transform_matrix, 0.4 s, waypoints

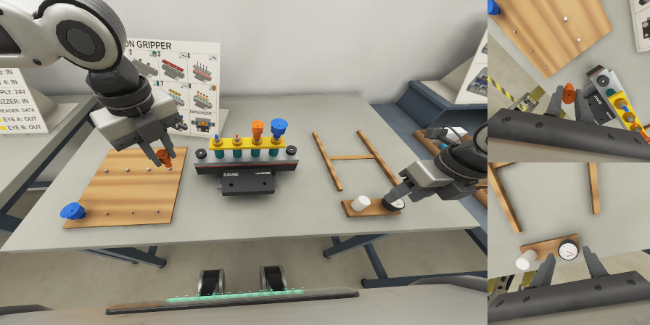R 272 -403 59, 0 0 -100, 0 -100 0, 53. L 345 153 163, 0 0 -100, 64 -77 0, 22. Base. Head -3 52. Camera 115 -4 424, 61 -3 -79, -5 -100 0
right matrix: 1.000 0.000 0.004 0.272 -0.001 -1.000 0.003 -0.403 0.004 -0.003 -1.000 0.059; gripper: 0.053
left matrix: 0.768 0.641 -0.002 0.345 0.641 -0.768 0.001 0.153 -0.001 -0.003 -1.000 0.163; gripper: 0.022
base: 0.000 0.000 0.000
head: -0.053 0.909

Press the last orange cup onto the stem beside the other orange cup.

right matrix: 1.000 0.000 0.004 0.271 0.000 -1.000 0.004 -0.403 0.004 -0.004 -1.000 0.059
left matrix: 0.768 0.640 0.002 0.392 0.640 -0.768 -0.004 0.045 -0.001 0.004 -1.000 0.209; gripper: 0.019
head: -0.053 0.908
